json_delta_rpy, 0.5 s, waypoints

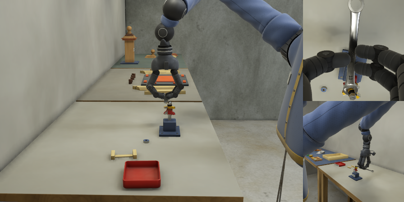R 606 -161 117, -2 0 -100, -97 -24 2, 5, tips 0 -16 159, 15 11 161, -15 12 161. Base. Camera 447 1229 440, 15 -96 -23, -99 -15 -1

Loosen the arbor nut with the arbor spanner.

{"arm": {"position": {"x": -3.0, "y": 5.4, "z": 0.7}, "grip": 0.00, "thumb": {"thumb_x": 0.0, "thumb_y": 12.0, "thumb_z": -7.1}, "index": {"index_x": 0.0, "index_y": -10.9, "index_z": -6.1}, "middle": {"middle_x": 0.0, "middle_y": -10.8, "middle_z": -6.1}}, "base": {"forward": -0.2, "left": 0.0, "turn_left": 0.0}}
